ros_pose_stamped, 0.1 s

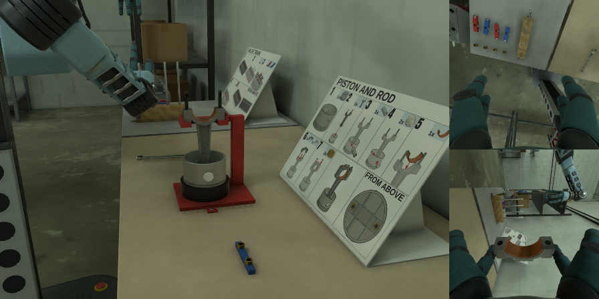R 286 -129 241, 31 95 0, 1 0 100, 112, tips 19 -92 115, 19 92 115, -19 51 132, -19 -52 132. L 377 346 421, 0 0 -100, 0 -100 0, 112, tips 19 66 131, 19 -66 131, -19 -66 131, -19 66 131. Base. Camera 12 -1188 416, 42 85 -33, 90 -44 0
right_pose: {position: {x: 0.2864, y: -0.1291, z: 0.2415}, orientation: {x: 0.112, y: 0.699, z: 0.699, w: 0.106}}
right_gripper: {position: 0.1117}
right_thumb: {thumb_x: 0.0187, thumb_y: -0.0920, thumb_z: 0.1151}
right_index: {index_x: 0.0186, index_y: 0.0922, index_z: 0.1151}
right_middle: {middle_x: -0.0186, middle_y: 0.0511, middle_z: 0.1325}
right_ring: {ring_x: -0.0186, ring_y: -0.0516, ring_z: 0.1324}
left_pose: {position: {x: 0.3774, y: 0.3465, z: 0.4213}, orientation: {x: 1.000, y: 0.001, z: -0.001, w: 0.001}}
left_gripper: {position: 0.1117}
left_thumb: {thumb_x: 0.0186, thumb_y: 0.0661, thumb_z: 0.1311}
left_index: {index_x: 0.0186, index_y: -0.0661, index_z: 0.1311}
left_middle: {middle_x: -0.0186, middle_y: -0.0661, middle_z: 0.1311}
left_ring: {ring_x: -0.0186, ring_y: 0.0661, ring_z: 0.1310}
base: {forward: 0.0000, left: 0.0000, turn_left: 0.000}

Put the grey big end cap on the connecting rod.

right_pose: {position: {x: 0.2861, y: -0.1299, z: 0.2419}, orientation: {x: 0.111, y: 0.698, z: 0.699, w: 0.107}}
right_thumb: {thumb_x: 0.0186, thumb_y: -0.0914, thumb_z: 0.1153}
right_index: {index_x: 0.0186, index_y: 0.0921, index_z: 0.1152}
right_middle: {middle_x: -0.0186, middle_y: 0.0302, middle_z: 0.1331}
right_ring: {ring_x: -0.0186, ring_y: -0.0298, ring_z: 0.1331}
left_pose: {position: {x: 0.3771, y: 0.3456, z: 0.4216}, orientation: {x: 1.000, y: 0.001, z: -0.001, w: 0.000}}
base: {forward: -0.0056, left: -0.0590, turn_left: -0.039}
